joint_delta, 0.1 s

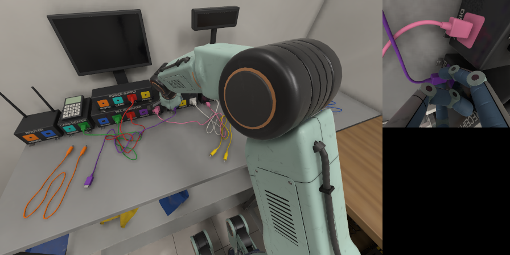R joints -12 17 88 -31 35 50, 646 70 44, 52 -15 -84, 81 -24 54, 24, tips 0 28 102, 9 -10 140, -18 -1 146. Torso joints 48. Base. Head -21 47. Camera 89 182 490, 64 -24 -73, -35 -94 0

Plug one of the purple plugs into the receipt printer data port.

R505504494503497493485i479510492m526498488 B500500500
